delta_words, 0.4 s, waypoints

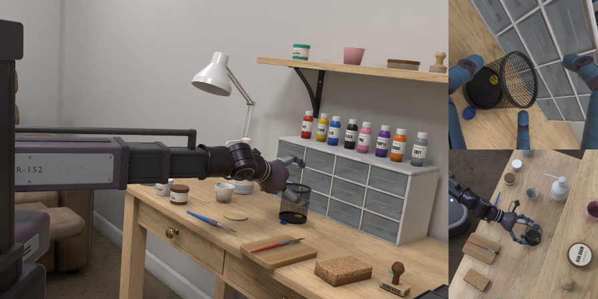R 228 332 1201, 67 37 65, 74 -46 -50, 109, tips 0 -63 147, 54 31 147, -54 31 147. Camera 1195, 2 20 98, 100 -10 0

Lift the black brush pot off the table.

R right 16 down 5 away 16 tipnear 1 open 1t500500500i500500500m500500500
